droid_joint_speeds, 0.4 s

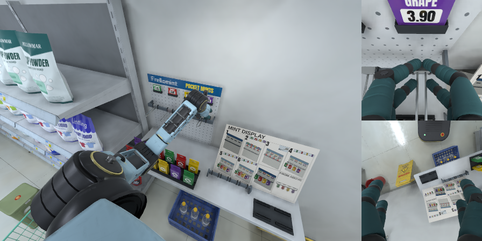R joints -13 146 46 101 -33 94 135, 375 -170 592, 0 0 -100, 0 100 0, 112, tips 19 -66 131, 19 66 131, -19 66 131, -19 -66 131. L joints 29 27 -4 96 13 -85 113, 619 390 312, 61 22 -76, 34 -94 0, 0, tips 19 8 131, 19 -8 131, -19 -15 131, -19 15 132. Torso joints 852. Base. Head 45 40. Camera 114 61 762, 54 54 -64, 71 -71 0

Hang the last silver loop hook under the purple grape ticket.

[0.00, 0.00, 0.00, 0.00, 0.00, 0.00, 0.00, 0.00, 0.000, 0.000, 0.000, 0.000, 0.000, 0.000, 0.000, 0.000, 0.000, 0.000, 0.000, 0.000, -0.07, -0.01, 0.00, -0.02, -0.02, 0.08, 0.01, 1.00, 0.000, 0.000, 0.000, 0.000, 0.000, 0.000, 0.000, 0.000, 0.000, 0.000, 0.000, 0.000, 0.000, 0.000, 0.000, 0.000, 0.00, 0.00]
